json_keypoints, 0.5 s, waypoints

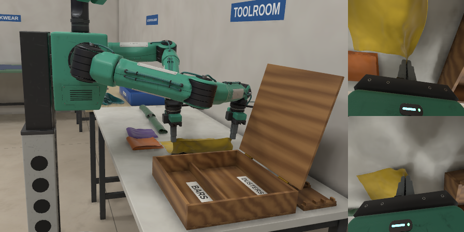R 704 -152 936, -5 7 -100, -4 -100 -7, 2. L 427 -143 935, 6 6 -100, -4 -100 -6, 3. Base. Camera 34 -1453 1378, 28 93 -24, 96 -28 4
{"right": {"points": [709.3, -160.2, 1055.8, 704.1, -140.8, 937.0, 703.3, -162.6, 935.5]}, "left": {"points": [420.0, -149.8, 1055.1, 426.8, -154.4, 934.8, 427.8, -131.7, 936.2]}, "base": [0.0, 0.0, 0.000]}

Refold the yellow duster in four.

{"right": {"points": [710.4, -68.1, 1105.9, 704.9, -62.5, 985.8, 704.3, -82.5, 986.5]}, "left": {"points": [418.4, -70.7, 1086.6, 426.1, -88.4, 967.6, 427.0, -64.2, 966.5]}, "base": [0.1, 0.0, 0.000]}
